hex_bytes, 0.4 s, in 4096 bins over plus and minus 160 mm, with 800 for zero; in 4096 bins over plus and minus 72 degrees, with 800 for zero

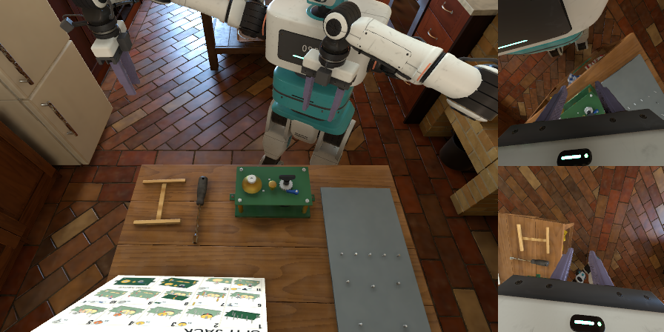R -372 533 664, 0 100 0, 2 0 100, 40. L 185 567 573, -1 100 -1, 83 0 -56, 70. Base. Camera 812, -3 83 56, 100 3 0

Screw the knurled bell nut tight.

800800800800800800B0189A8317E67FC8077D4738800800800
